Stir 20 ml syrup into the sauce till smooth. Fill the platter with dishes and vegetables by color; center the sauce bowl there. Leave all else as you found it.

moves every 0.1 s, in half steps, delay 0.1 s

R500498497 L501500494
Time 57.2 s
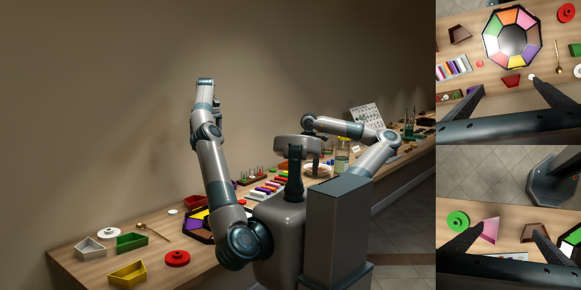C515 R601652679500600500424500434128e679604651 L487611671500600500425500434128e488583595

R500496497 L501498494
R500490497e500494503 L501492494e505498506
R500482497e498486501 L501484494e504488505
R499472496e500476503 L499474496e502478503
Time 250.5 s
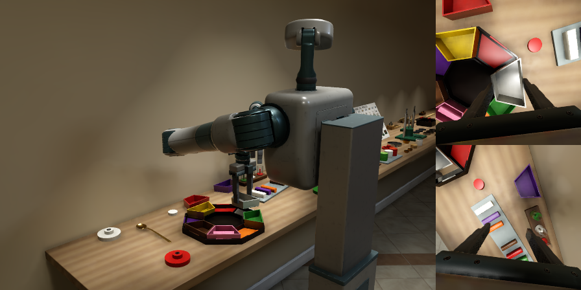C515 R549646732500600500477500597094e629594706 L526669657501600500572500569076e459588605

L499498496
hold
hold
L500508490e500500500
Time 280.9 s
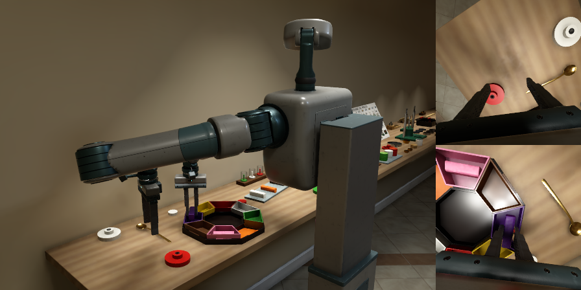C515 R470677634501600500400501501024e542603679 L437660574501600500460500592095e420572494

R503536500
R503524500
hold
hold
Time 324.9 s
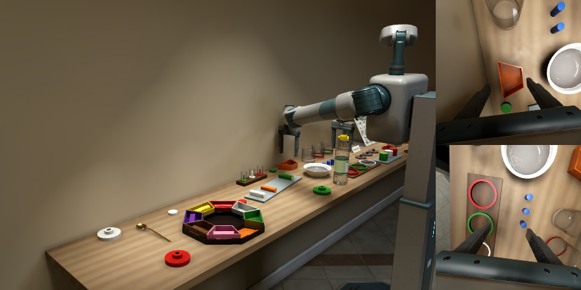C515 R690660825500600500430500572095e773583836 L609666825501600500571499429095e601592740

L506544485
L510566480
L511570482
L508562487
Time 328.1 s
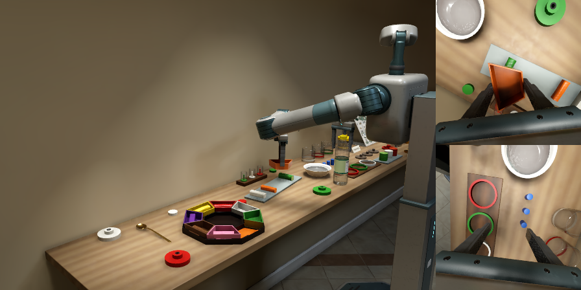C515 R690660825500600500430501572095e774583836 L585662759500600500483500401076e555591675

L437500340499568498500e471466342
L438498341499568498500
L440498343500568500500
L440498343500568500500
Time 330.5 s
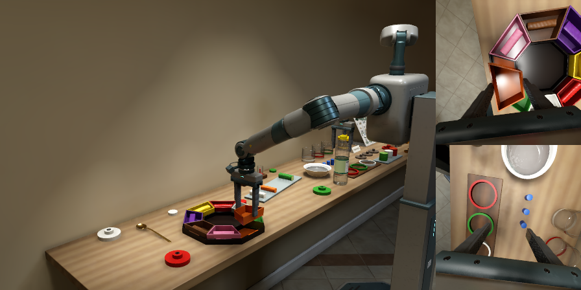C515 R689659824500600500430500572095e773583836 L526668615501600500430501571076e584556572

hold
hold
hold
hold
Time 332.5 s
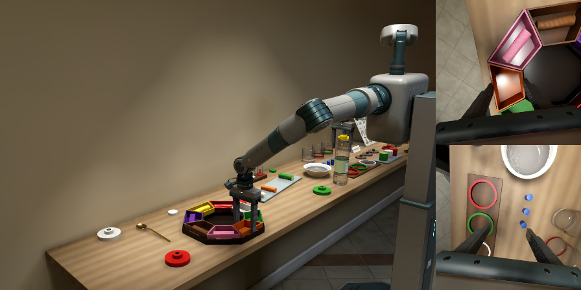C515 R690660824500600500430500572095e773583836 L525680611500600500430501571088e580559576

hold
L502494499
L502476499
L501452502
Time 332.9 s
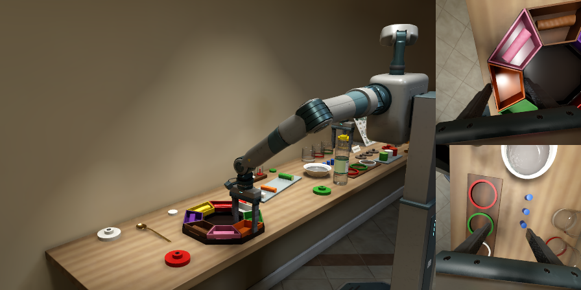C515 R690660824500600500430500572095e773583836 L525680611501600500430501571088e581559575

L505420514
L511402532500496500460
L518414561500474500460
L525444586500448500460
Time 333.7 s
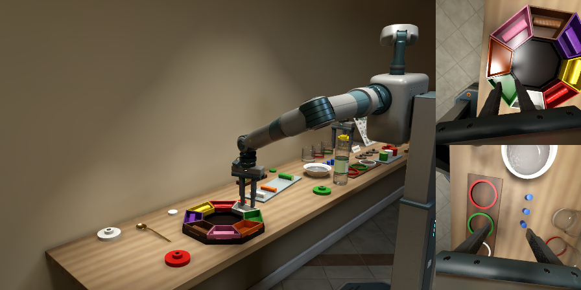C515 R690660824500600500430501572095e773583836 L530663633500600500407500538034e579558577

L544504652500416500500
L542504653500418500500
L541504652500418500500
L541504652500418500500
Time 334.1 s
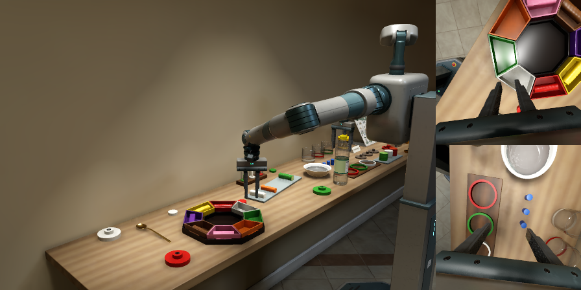C515 R690660824500600500430500572095e773583836 L537664659500600499400500491034e568566590

L541504652502416499500e438544607
L540504650500418500500
L539502646500420500500
L536502635500426500500
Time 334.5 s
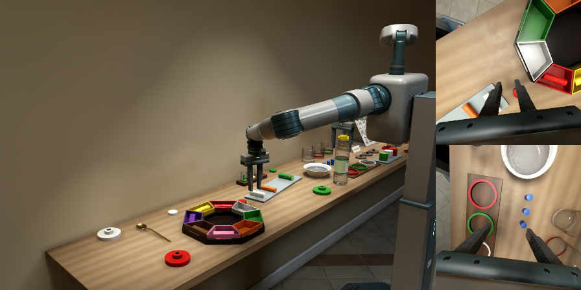C515 R690660824500600500430500572095e773583836 L543665684501600499416500446034e558573608

L530502607501440502500
L523502578501456502500
L515500544501474502500
hold
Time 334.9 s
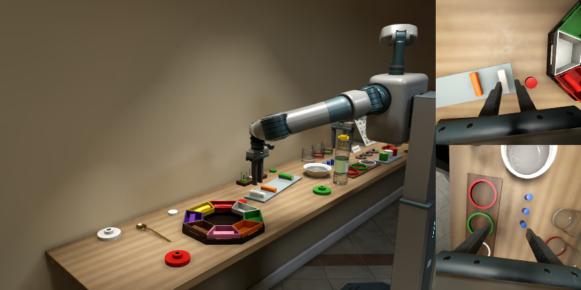C515 R690660825500600500430501572095e773583836 L548666701500600499437500423034e555578619

hold
hold
hold
hold
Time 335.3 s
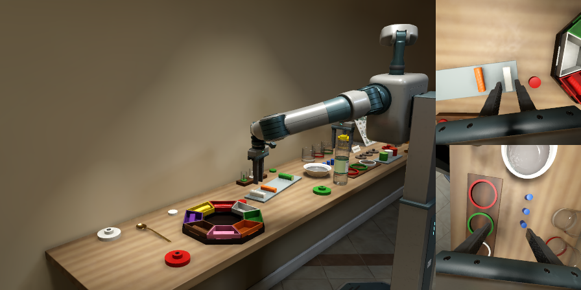C515 R690660824500600500430500572095e773583836 L548666704500600500441500419034e554579621

hold
L499500498
hold
hold
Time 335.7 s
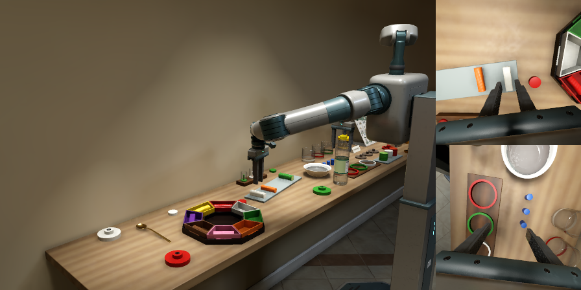C515 R690660824500600500430500572095e773583836 L548666704500600500441500419034e554579621

hold
L503518500
L503538500500502500500
L504564502
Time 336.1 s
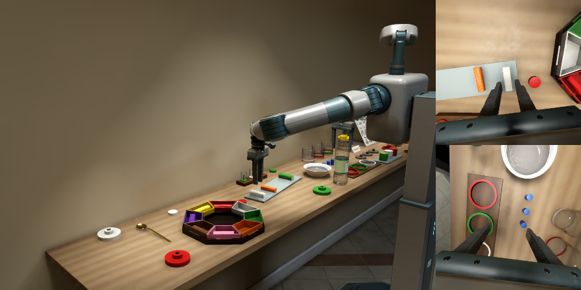C515 R690660824500600500430500572095e773583836 L548668704500600499441500419034e554580622

L502574503e500528520
L503572500500502500500e500526520
L502558499
L503536498
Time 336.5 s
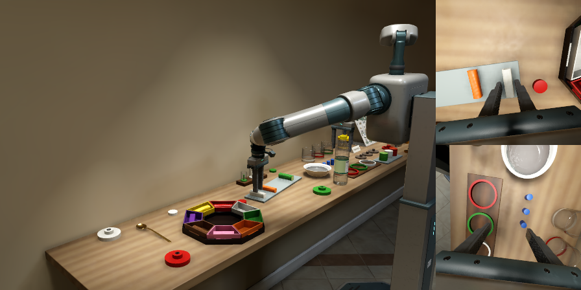C515 R690660824500600500430500572095e773583836 L548680704500600499440500420034e554584625

hold
hold
L502498499500500500488
hold
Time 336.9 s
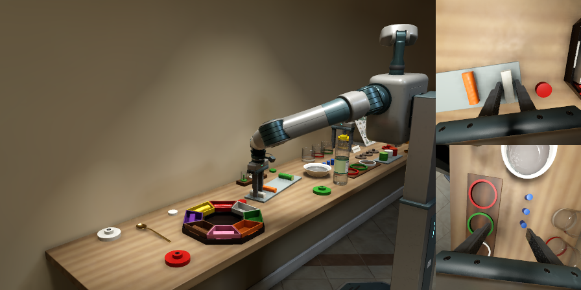C515 R690660824500600500430500572095e773583836 L549683704500600499440500420033e554585625

L500498500
L500498500500500500496
hold
hold
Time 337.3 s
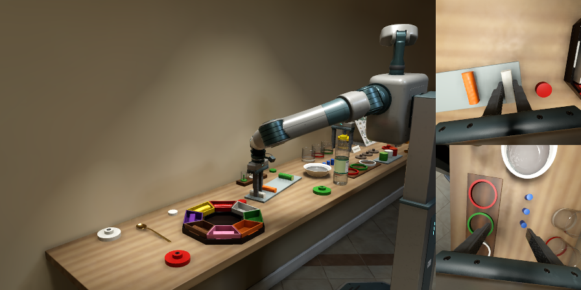C515 R690660824500600500430500572095e773583836 L548683704501600499440500420024e554585625

L502476499
L500450497
L497410490
L491388474
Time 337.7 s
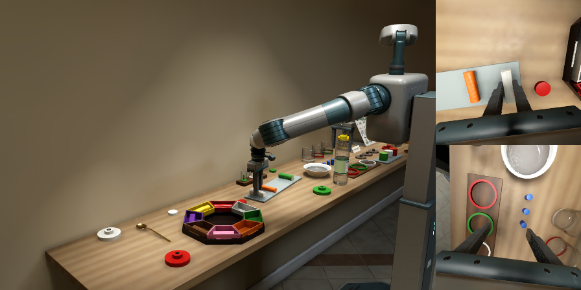C515 R690660824500600500430501572095e773583836 L548680704500600499440500420024e554584625

L474398439502504499500
L457426400502510499500
L444462369500512500500
L436484355500512500500
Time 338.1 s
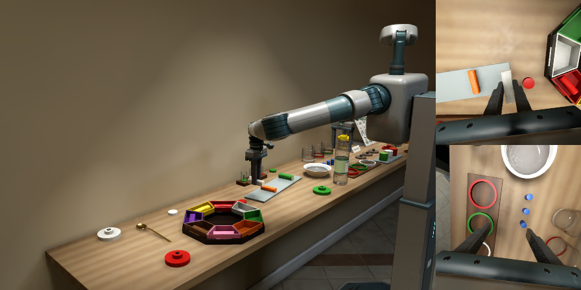C515 R690660825500600500430501572095e773583836 L543663694501600500437500422024e558574609

L436496351500512500500
L435500354500512500500
L443518368498512501500
L450538387498510501500
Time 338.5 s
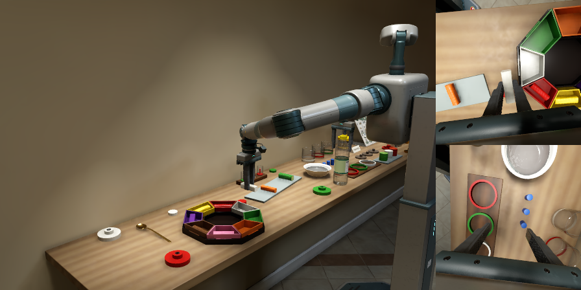C515 R690659824500600500430500572095e773583836 L532663669501600500432501427024e566568594

L469552426
L483554460
L498538487
hold
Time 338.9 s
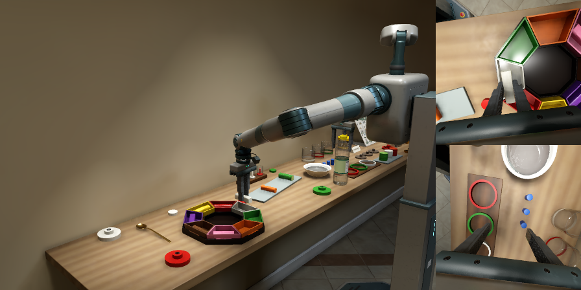C515 R690659824500600500430500572095e773583836 L527671657501600500429501429024e567568592

hold
hold
hold
L502498499
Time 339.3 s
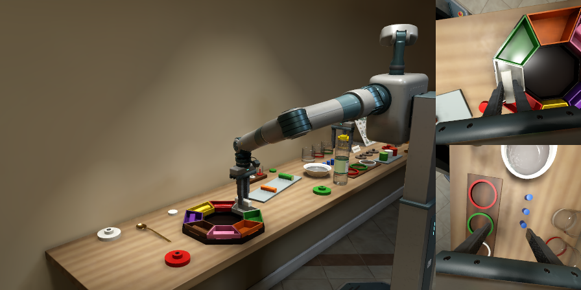C515 R690660824500600500430500572095e773583836 L527673657501600500429500429024e567568592

L502504499
L505516496500502500500
L505530496
L506542498
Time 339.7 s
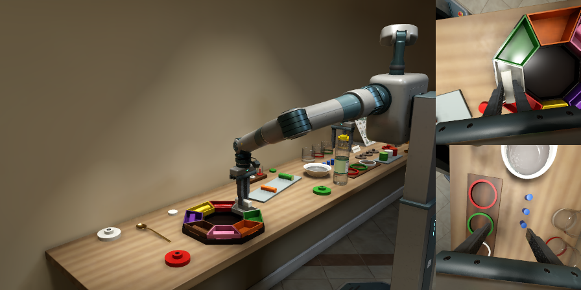C515 R690660824500600500430500572095e773583836 L527674656501600500429500430024e567569592

L504546499
L504544499e489512518
L502532499
hold
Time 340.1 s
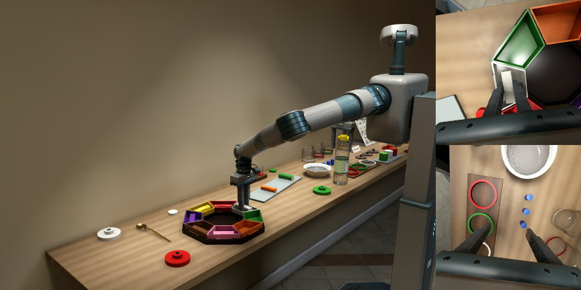C515 R690660824500600500430500572095e773583836 L527682656501600500429500430024e566571594

hold
hold
hold
L503498500
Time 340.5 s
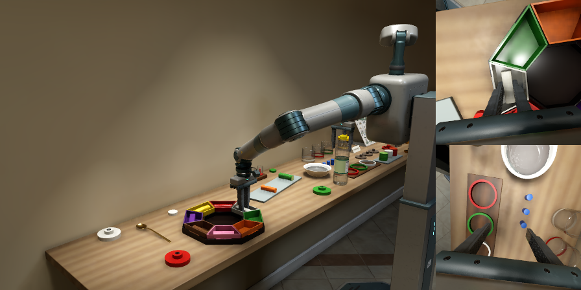C515 R690660824500600500430500572095e773583836 L527684656501600500429500430024e565571595

hold
L504498502
hold
hold
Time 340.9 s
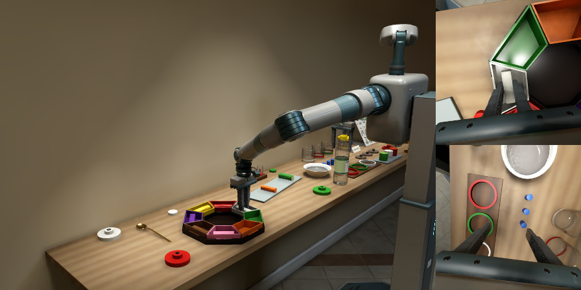C515 R690660824500600500430500572095e773583836 L527684656501600500429500430024e565572595

hold
hold
L503498500500500500510
L503498500500500500504
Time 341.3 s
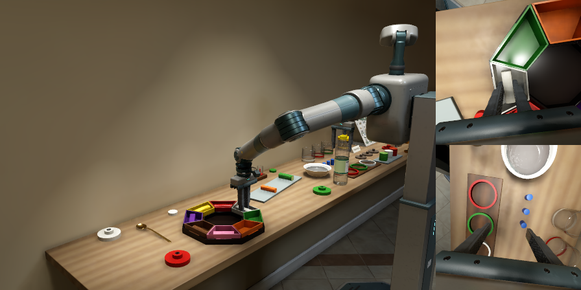C515 R690660824500600500430500572095e773583836 L527684657501600500429500430025e565572595

hold
hold
L503484500
L502462499
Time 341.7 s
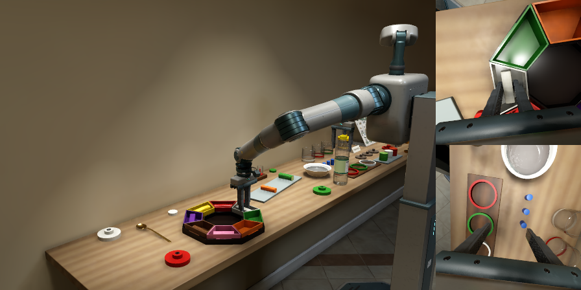C515 R690660824500600500430500572095e773583836 L528684657501600500429500430028e565571595

L504428505
L508394511
L524390539500498500506
L548414577500496500500
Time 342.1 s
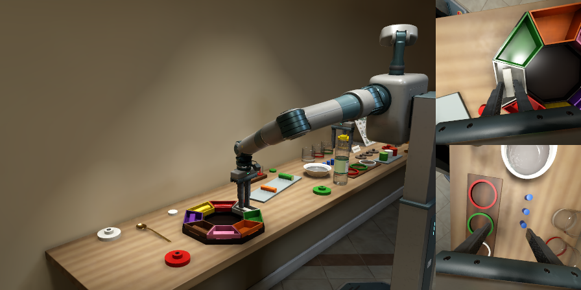C515 R690660824500600500430500572095e773583836 L528671658501600500429500430032e567567591

L567452612500494500500
L577482632500492500500
L580500640500492500500e451536592
L583504640500492500500e451540604
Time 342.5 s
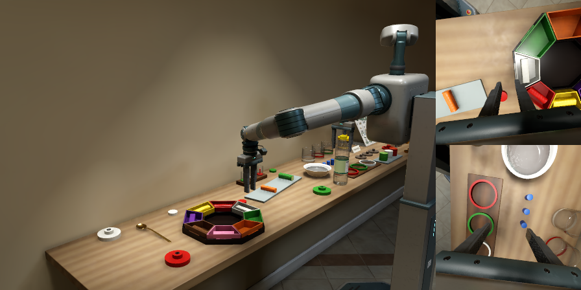C515 R690660824500600500430501572095e773583836 L538663676500600500431500427034e562571601

L584506642500492500500e452542616
L586506641500492500500e455540624
L583506638502492499500
L580506633502494499500
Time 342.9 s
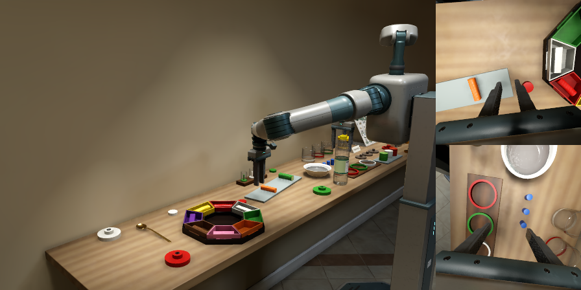C515 R690660824500600500430500572095e773583836 L552665700500600499435500424034e554578621

L569504616502494499500
L554502589
L538502557500496500500
L520500527
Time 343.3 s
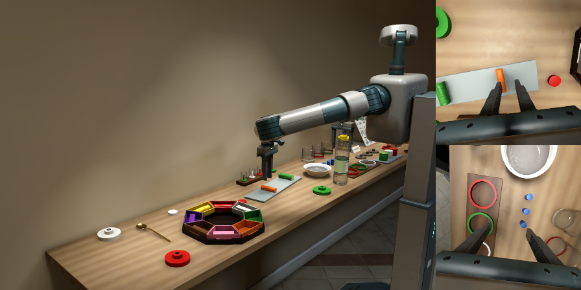C515 R690660825500600500430501572095e773583836 L563666719501600499437500422034e551583637

hold
hold
hold
hold
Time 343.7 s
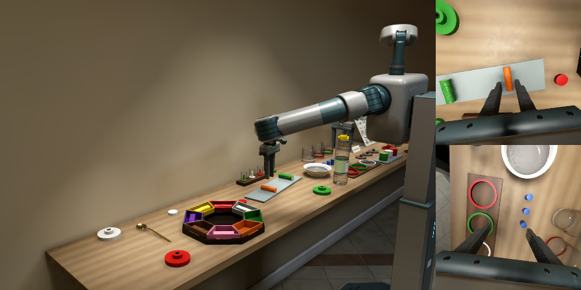C515 R690660824500600500430500572095e773583836 L565666721500600499438500422034e551583639

hold
hold
L500498497
L499498496
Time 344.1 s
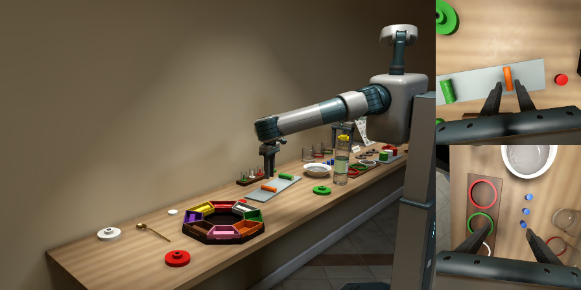C515 R690660825500600500430500572095e773583836 L565666721500600499438500422034e551583639

hold
hold
hold
L500518500
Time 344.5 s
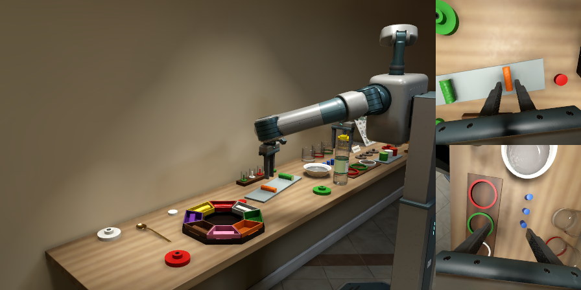C515 R690660824500600500430500572095e773583836 L564666721501600500438500422034e551583638

L501540502
L501566502500498500500
L502578503
L500574500
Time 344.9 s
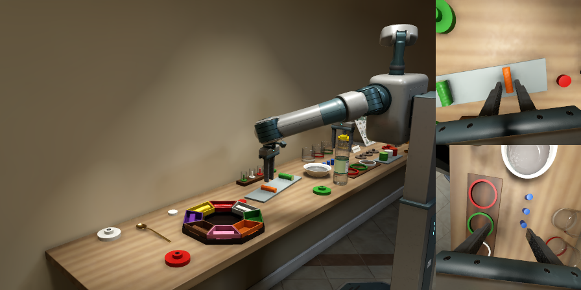C515 R690660824500600500430500572095e773583836 L564673721501600499438500421034e552588640

L502560499e506524511
L502536499
hold
hold
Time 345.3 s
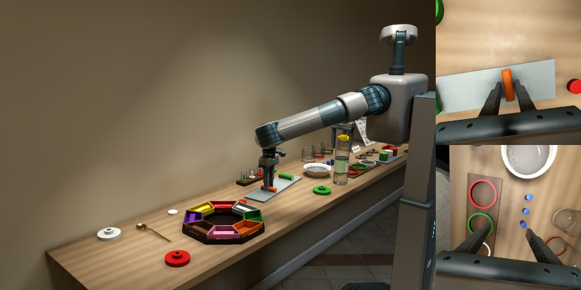C515 R690660825500600500430500572095e773583836 L564683722501600499439500421034e553591641

L502498499500500500488
hold
L500498500
L500500500500500500496
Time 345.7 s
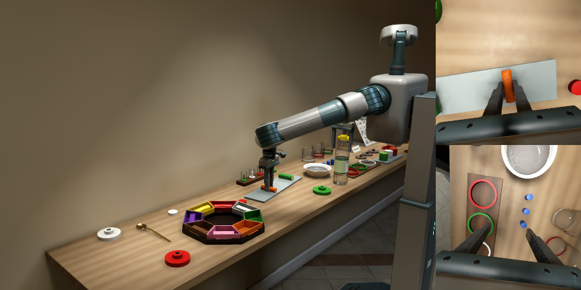C515 R690660824500600500430500572095e773583836 L564683722501600499439500421024e553591641

hold
hold
L500474497
L499446496
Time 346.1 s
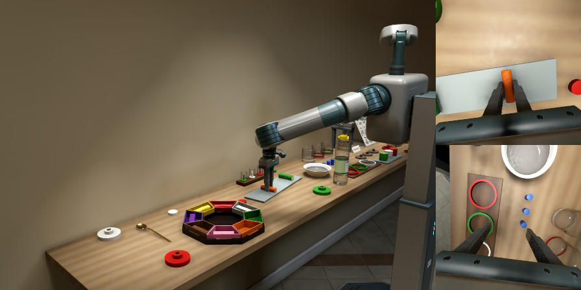C515 R690660824500600500430500572095e773583836 L564683722501600499439500421024e553591641

L495406486
L492384469500496500500
L480398433500478500500
L468430394500458500500
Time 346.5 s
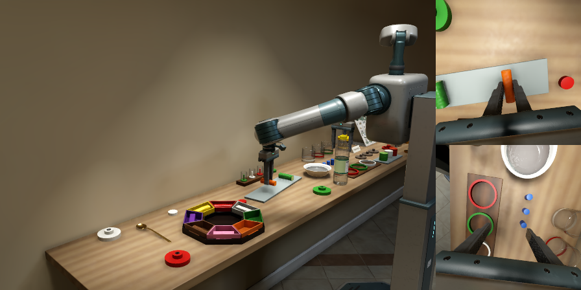C515 R690660825500600500430501572095e773583836 L563668719500600500440500420024e552583634

L457466362500446500500e526454368
L450486347500442500500e537452360
L448496341500440500500
L449500338499440498500
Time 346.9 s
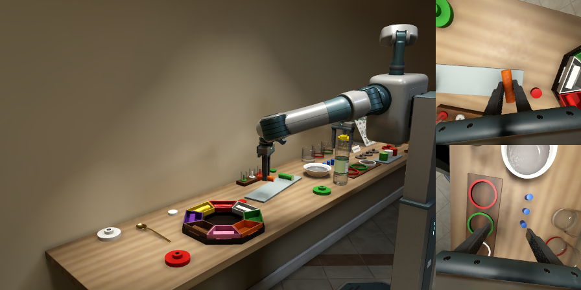C515 R690659824500600500430500572095e773583836 L556662697500600500466500406024e557575611

L449498338499442498500
L449498338498442501500
L447496340498442501500
L449498338498442501500
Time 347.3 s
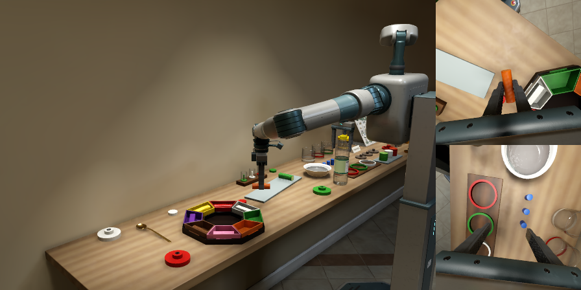C515 R690660824500600500430500572095e773583836 L547662670501600500500500400024e568566590

L447496340498442501500
L449498338498440501500
L447496340498440501500e559460436
L448498341498442501500
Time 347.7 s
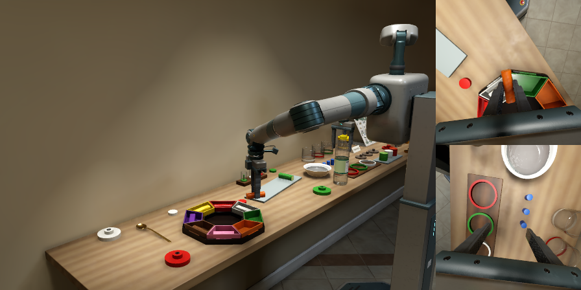C515 R690660824500600500430500572095e773583836 L539662646501600500530499405024e577559579

L451496352498444501500
L458502364498448501500
L466518388498458501500
L475536416498470501500
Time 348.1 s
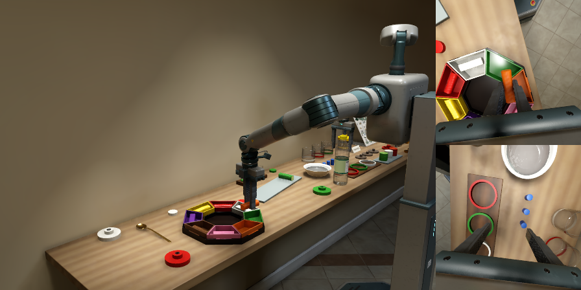C515 R690659824500600500430500572095e773583836 L529663619501600500562499422024e586553571

L486550451
L494554475
L500540490
hold
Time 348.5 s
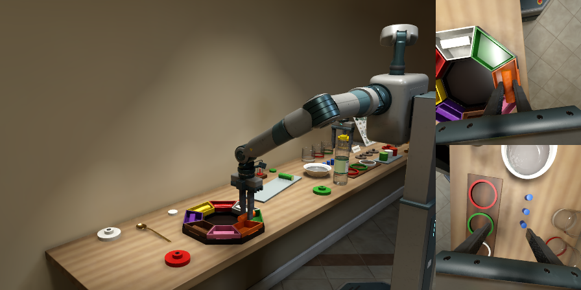C515 R689660824500600500430500572095e773583836 L526671610501600499570499428024e584555572

hold
L503498500501500502500
hold
hold
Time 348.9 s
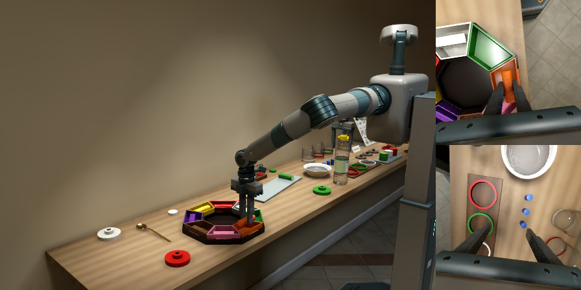C515 R690659824500600500430500572095e773583836 L526673610500600499570499428024e584555573

hold
L503496500
hold
L504494502
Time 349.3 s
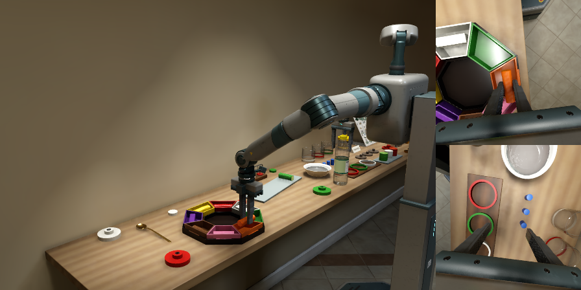C515 R690660824500600500430500572095e773583836 L526673610500600500570499428024e584555572

hold
hold
hold
L504510502
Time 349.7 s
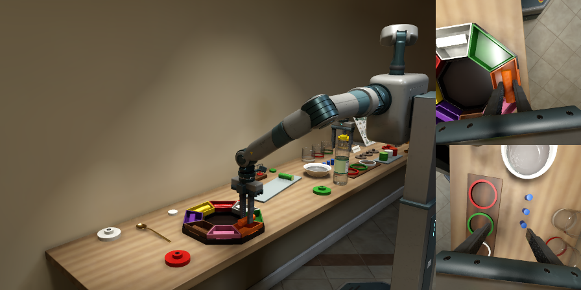C515 R690660824500600500430500572095e773583836 L526672610500600500570499428024e584555572

L504524502
L506538501
L504544499500502500500
L503544498
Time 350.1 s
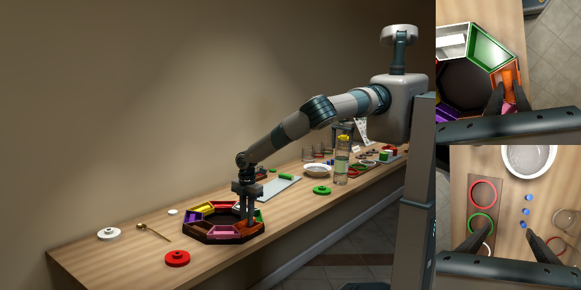C515 R690660824500600500430500572095e773583836 L527677610500600500569499428024e582557574

L502538499
L502524499
hold
hold
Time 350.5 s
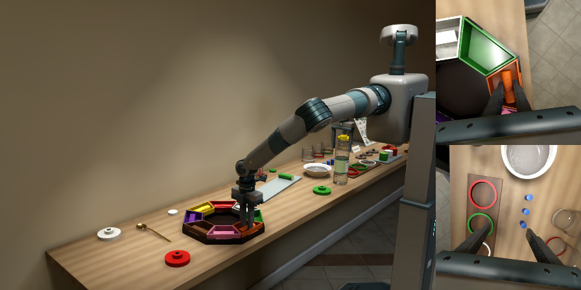C515 R689660824500600500430500572095e773583836 L527683610501600500569499428024e580559576

L503498500
hold
hold
hold
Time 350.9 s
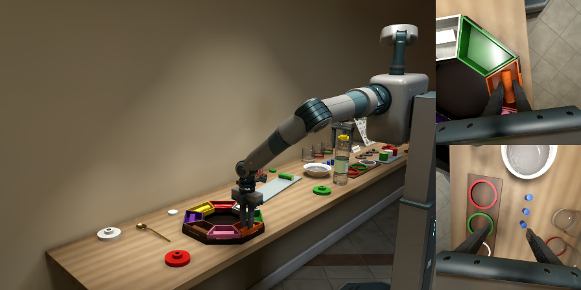C515 R690660824500600500430500572095e773583836 L527683610501600500569499428024e580559576

L503498500500500500510
L503498500500500500504
L503494498
L504474499
